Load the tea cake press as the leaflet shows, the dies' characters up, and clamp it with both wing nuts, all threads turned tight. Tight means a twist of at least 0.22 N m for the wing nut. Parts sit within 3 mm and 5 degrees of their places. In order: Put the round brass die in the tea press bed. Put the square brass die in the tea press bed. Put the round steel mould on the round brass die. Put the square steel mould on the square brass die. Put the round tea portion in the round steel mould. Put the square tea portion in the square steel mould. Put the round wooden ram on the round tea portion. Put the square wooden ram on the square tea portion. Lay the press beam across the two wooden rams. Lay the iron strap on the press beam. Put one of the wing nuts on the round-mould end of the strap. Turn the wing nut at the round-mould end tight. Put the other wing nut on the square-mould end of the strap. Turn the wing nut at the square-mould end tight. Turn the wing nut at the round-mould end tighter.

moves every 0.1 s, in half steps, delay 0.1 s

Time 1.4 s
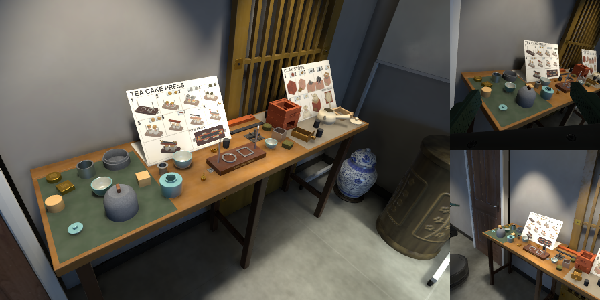C535 R402590289508507599593464495110e321529226

hold
B500499500
B500495500
B500490500
R501500503 B500485500
B500480500
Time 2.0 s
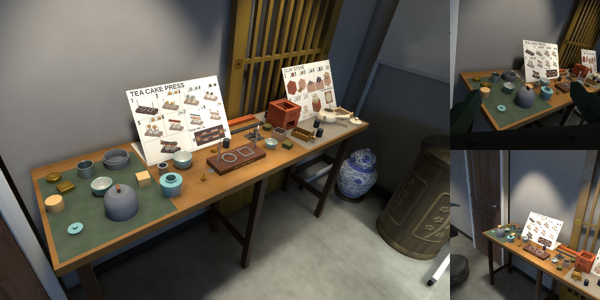C535 R404590291508507599593464495110e324529228

B500476500
B500471501
B500466501
B500462500
B500458500
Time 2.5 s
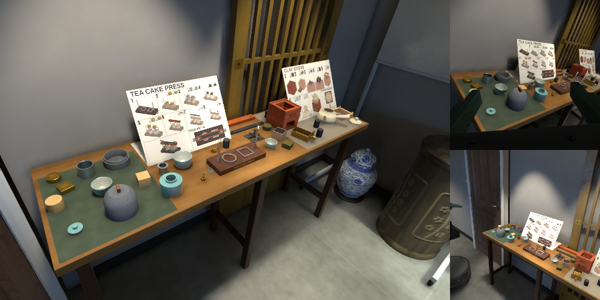C535 R418590301508507599593464495110e337530238

B500453500
B500449501
B500446501
B500443501
B499439500
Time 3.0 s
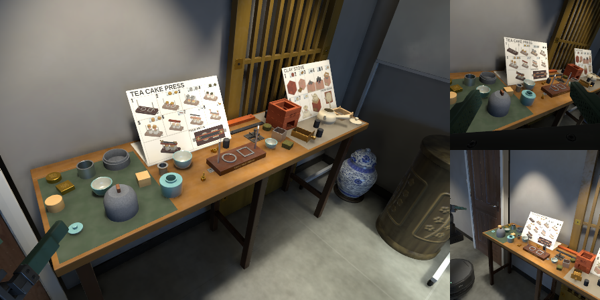C535 R440590316507507599593464496110e360529253

B499436500
B500434501
B500432501
B500429501
B500427500
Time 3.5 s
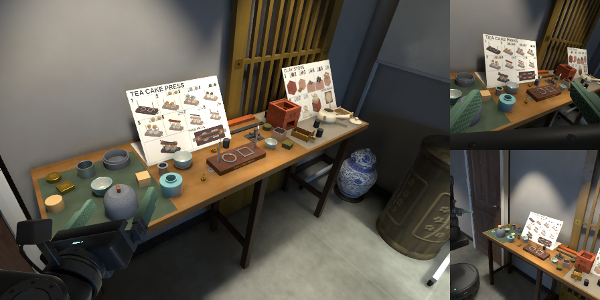C535 R469590337507507600593464496110e389529273

B500426501
B500425501
B500424501
B500423500
B499423501
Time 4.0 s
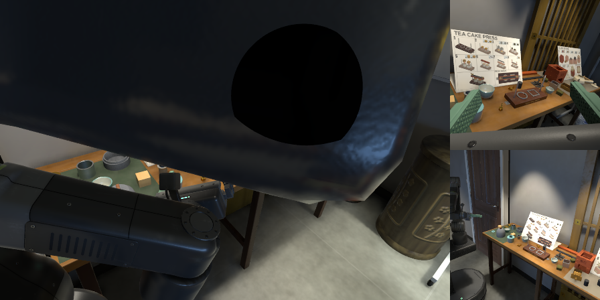C535 R502590360507507600593464496110e422529297

B499423501
B500423501
B500424500
B500426501
B500427501
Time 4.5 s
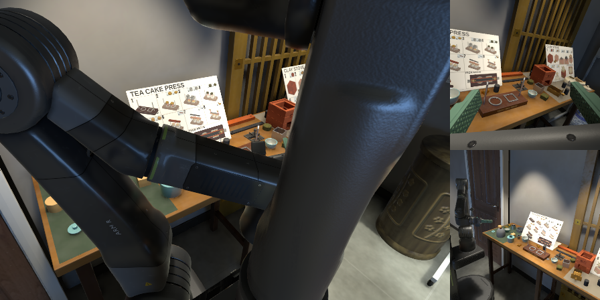C535 R535590384507507600593464496110e455529320

B500428501
B500430500
B500433500
B500436501
B500438501
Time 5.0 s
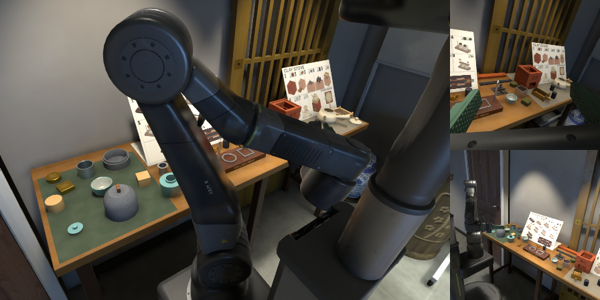C535 R564590405506507600593464497110e485529341

B500441501
B499445500
B499449500
B500452500
B500456501
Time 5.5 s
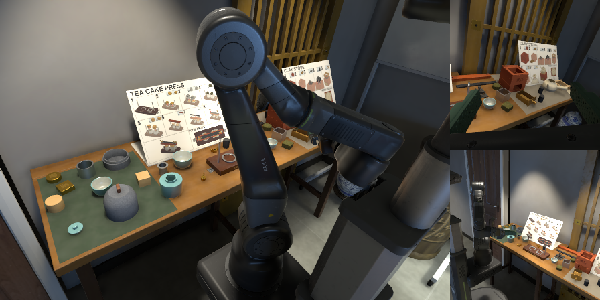C535 R588590422506507600593464497110e508529358

B500460501
B500465500
B500469500
B500474500
R498500499 B500479501
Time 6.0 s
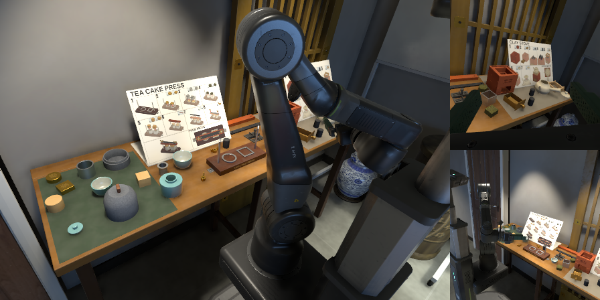C535 R603590433506507600593464497110e523529368

B500484500
B500488500
B500493500
hold
hold
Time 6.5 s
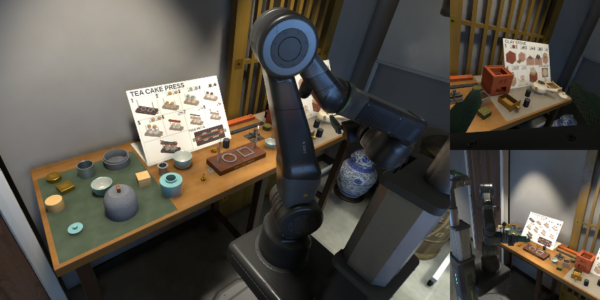C535 R607590436506507600593464497110e528529371

R485502499500496500460
R472506501500492500460
R448512503497484501460
R423518502497476501500
R397524501496466501469
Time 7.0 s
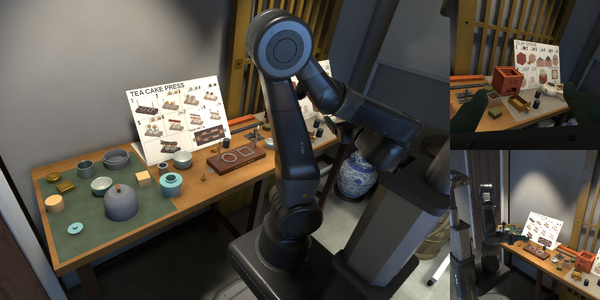C535 R596592436495508600593465508072e524530370

R379530499496458501500
R369532497494450500500
R365532496494446500500
R363532495494442500500
R366532494492442499500
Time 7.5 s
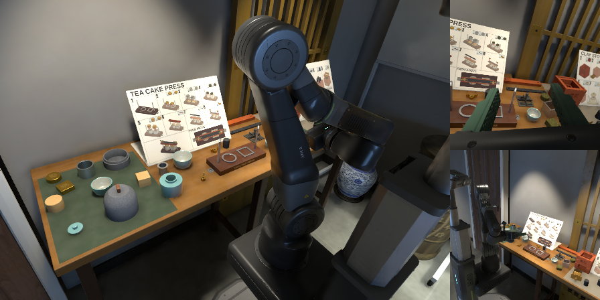C535 R562601435453513587581466548062e522532360

R375530493490444498500
R384530492491448497500
R393528491489454496500
R398528493489458494500
R401526492490462492500
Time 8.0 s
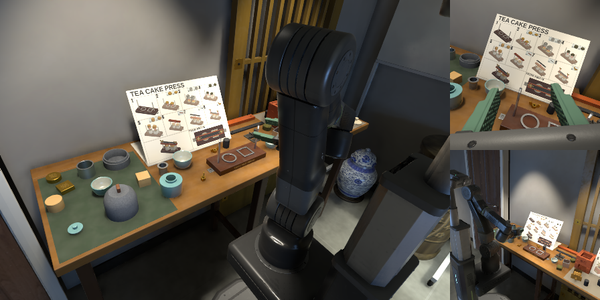C535 R532608433421521557550470581062e538531345

R400528494488464491500
R400528494489466490500
R400528496489468490500
R395530496491472490500
R391532495491474488500
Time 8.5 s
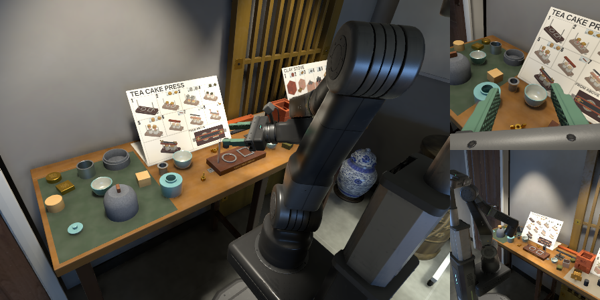C535 R505616432410533529521476595062e559528351

R387532495490474486500
R380534497490476486500
R377536498493480485500
R377536498493484485500
R378534496493486485500
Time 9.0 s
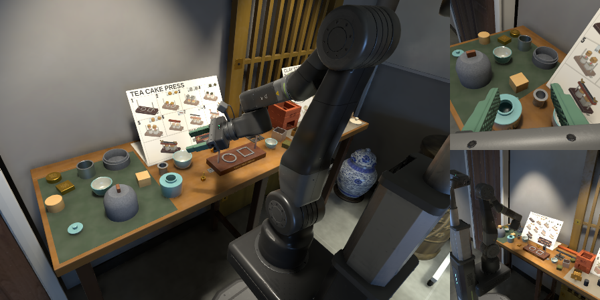C535 R474625431412546507499482598062e557525375

R380534497493488485500
R379534499495490485500
R379534499495492485500
R379536499495494483500
R379534499497496484500
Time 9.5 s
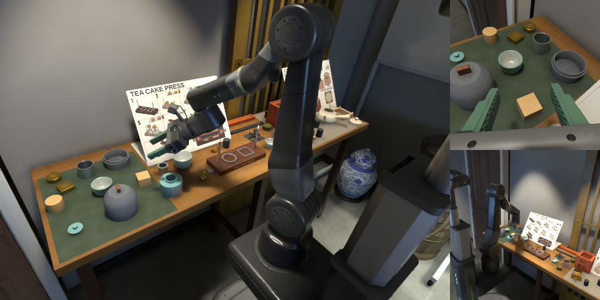C535 R442635430419559497488489599062e536529390

R379534499497498484500
R381534500497500486500
R381534500497500486500
R381532500497500484500
R381532500497502484500
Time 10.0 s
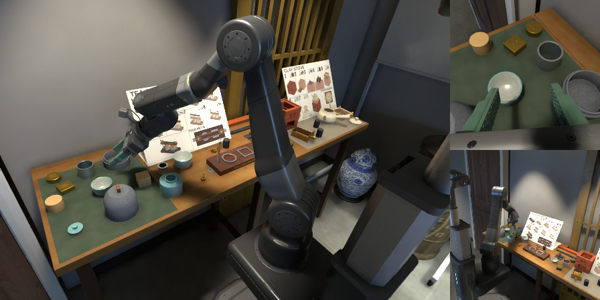C535 R411644430429570493484494599062e510539396

R381534500499504485500
R380534501498504487500
R381532500498502487500
R383532500498504487500
R389530500498504487500
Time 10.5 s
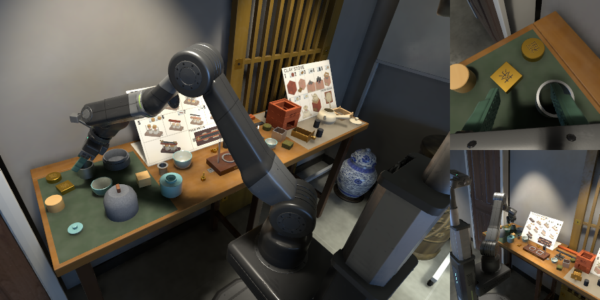C535 R379653430440579493486498599062e485557397

R406526500500504489500
R427520501499502491500
R451512499499502496500
R472506501501502498500
R487500500
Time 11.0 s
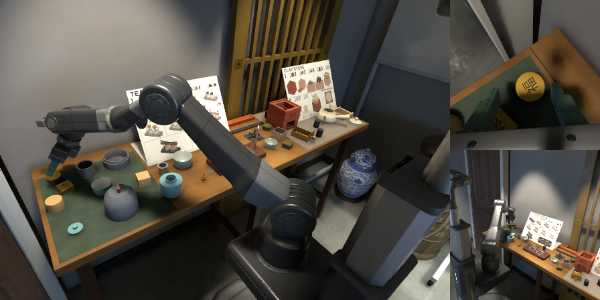C535 R362658430446584493488500599062e471572397

R498498499500500500500
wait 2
R502498501
hold
R499502502
R497508503
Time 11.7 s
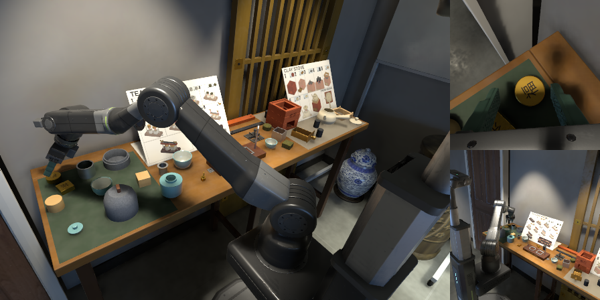C535 R361659430446584493488500599062e471573397

R492520504
R487532506
R490538505
R495534502
R500524500
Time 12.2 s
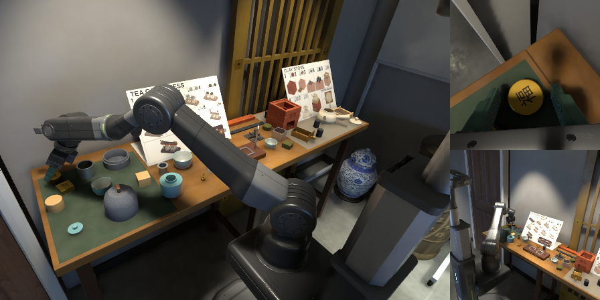C535 R358667431446584493488500599062e467580398

R502516501
R502508501
hold
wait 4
R504496499
R506494500
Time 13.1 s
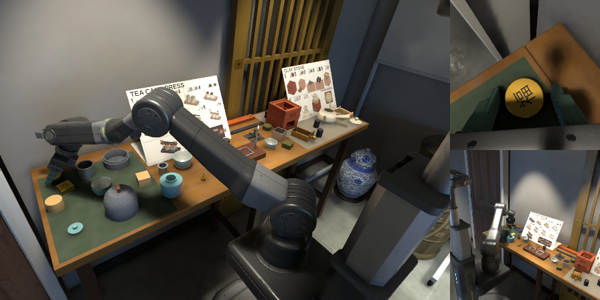C535 R358670431446584493488500599062e466581399

hold
hold
hold
R503498499500500500460
R503498499500500500460
R503498499500500500460
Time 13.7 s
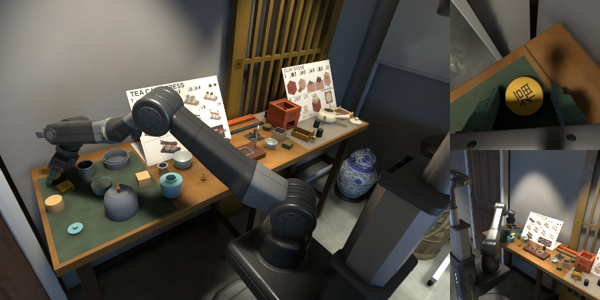C535 R358669431446584493488500599050e467580399

R503498499500500500460
R502498501500500500490
R502498501500500500490
R503496499499500502490
R503490499
R504478499500500500500
R514460497
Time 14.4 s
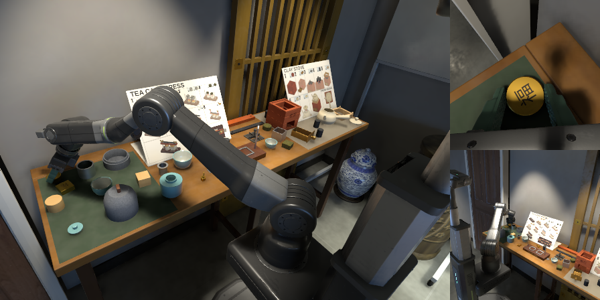C535 R359668431446584493488500599047e467580398

R528448493
R549438488
R569434487500498500500
R591436488
R608446490
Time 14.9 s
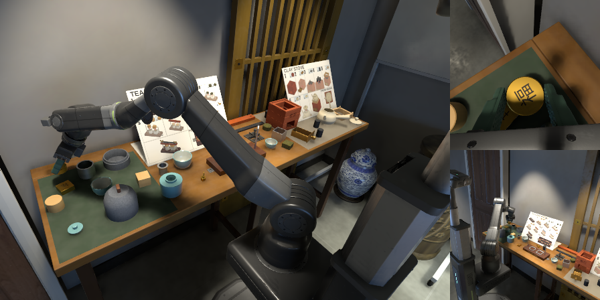C535 R373653429446584493487500599047e480562396

R617454495
R621460501500502500500
R623464506
R624466509
R624466509499502497500
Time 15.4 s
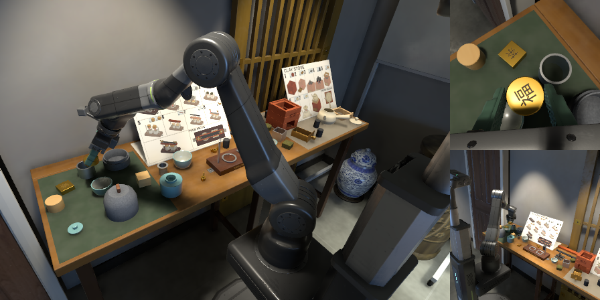C535 R404643429445583494488500599047e503542393

R624468509501504498500
R624470509500504500500
R624474511500504500500
R623484513498506499500
R622496514500508500500
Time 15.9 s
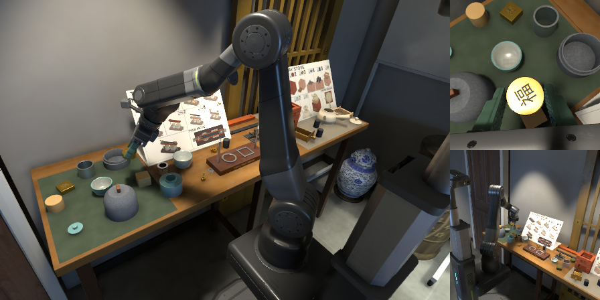C535 R436637432445584496492500600047e527531389

R623510519501512498500
R622520523501516498500
R621526525500520500500
R623530525500522500500
R623532525501524498500
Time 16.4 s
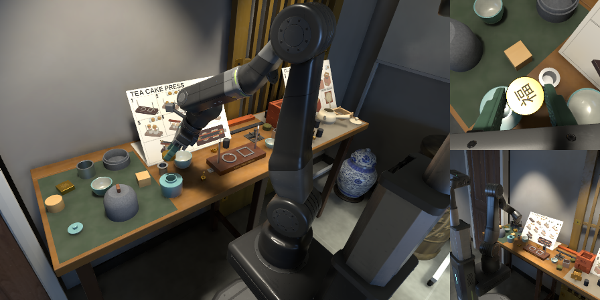C535 R468642437445583504507500600047e543527385

R622532527499526497500
R622532527498528499500
R622530527500530500500
R621530529501532498500
R617530534501534498500
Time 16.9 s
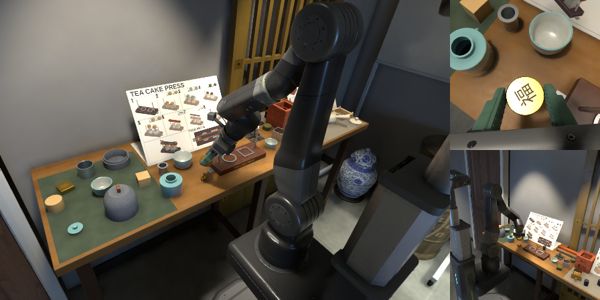C535 R500651444448584518533500594047e552526382

R607526545501532498500
R594520553501528498500
R574512559500520500500
R554508556500514500500
R533504544501510498500
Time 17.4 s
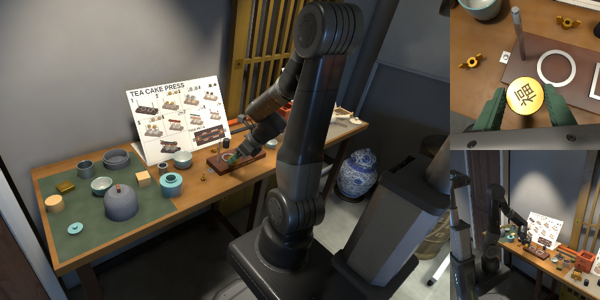C535 R523655457453584529552500585047e553527391

R518500528
R508498513500502500500
hold
hold
hold
hold
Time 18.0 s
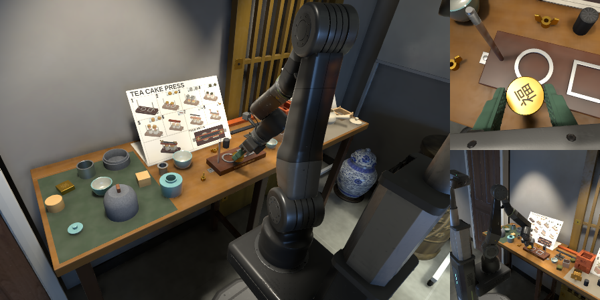C535 R525656461454584530554500584047e553527393

hold
R496500499
hold
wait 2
R497500503
R493502508
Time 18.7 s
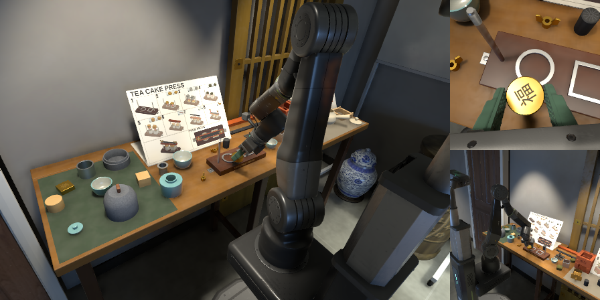C535 R524656461454584530554500584047e553527394

R485504518
R479504529
R475506534
R476510532
R481512523
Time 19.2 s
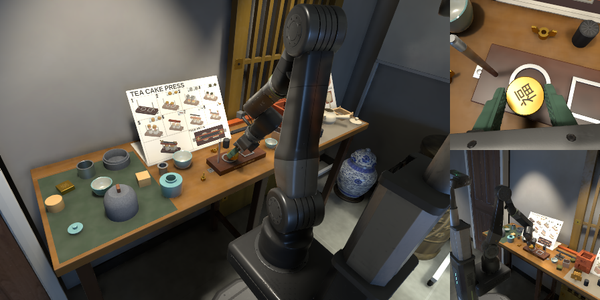C535 R519658469454584530554500584047e549529402

R488514515
R495514507
R499514502
R501510498
R501506498
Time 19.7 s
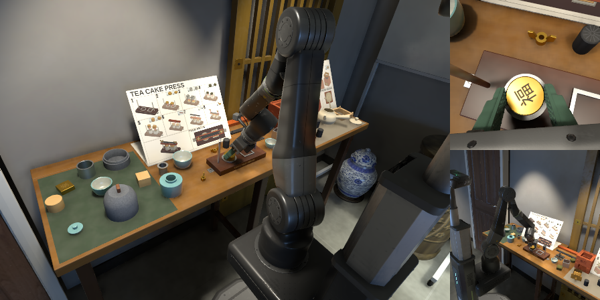C535 R517662471454584530554500584047e547531408

hold
hold
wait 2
R501500498500500500510
hold
hold
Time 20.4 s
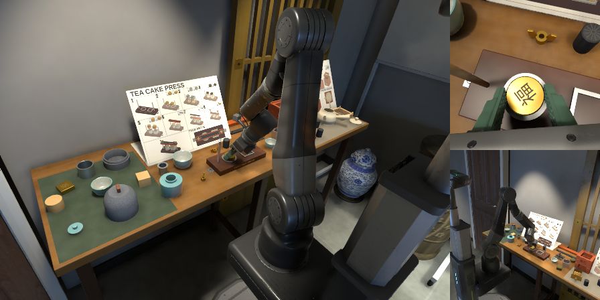C535 R517663471454584530554500584046e547531408

hold
hold
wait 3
R498492499
R499482497
R500462494
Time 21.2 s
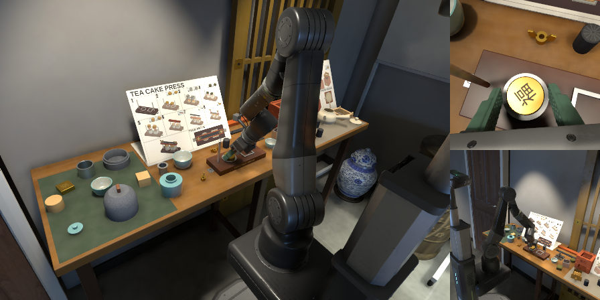C535 R517661471454584530554500584056e548531406

R502440490500498500500
R499418485500496500500
R494406481500492500500
R479412475500486500500
R457428472500478500500
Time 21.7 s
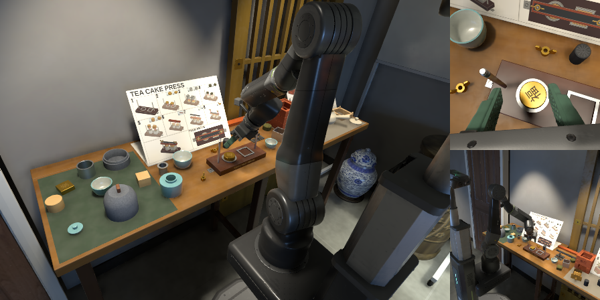C535 R516641467452584527549500587056e553526385

R428456470500468500500
R407482469500462500500
R391502467500456500500
R379512465500454500500
R374518465499454502500
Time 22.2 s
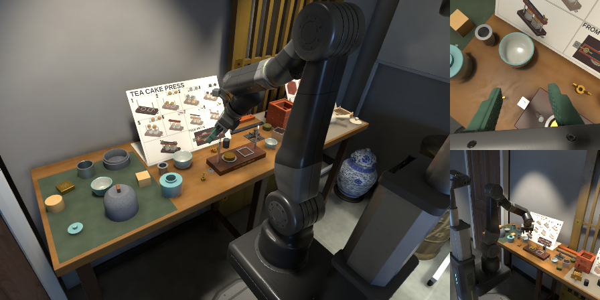C535 R491636458447584509516499599056e549526387

R374518465499454502500
R377518464499456502500
R379518465499460502500
R379520463499462502500
R380522461499462502500
